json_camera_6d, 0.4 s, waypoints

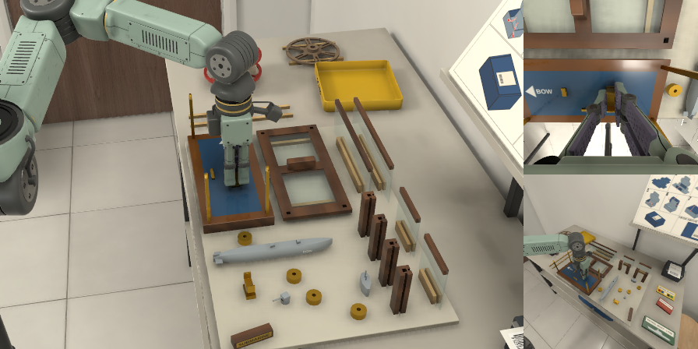R -49 -3 1326, 0 78 63, 18 62 -77, 11. Base. Camera 891, 0 -78 -62
{"arm": {"position": [-0.049, -0.003, 1.326], "rotation": [0.983, -0.115, 0.141, 0.181, 0.616, -0.767], "gripper": 0.011}, "base": [0.000, 0.000, 0.000]}

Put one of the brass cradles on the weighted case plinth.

{"arm": {"position": [-0.049, 0.003, 1.331], "rotation": [0.983, -0.115, 0.141, 0.181, 0.615, -0.767], "gripper": 0.000}, "base": [0.000, 0.000, 0.000]}
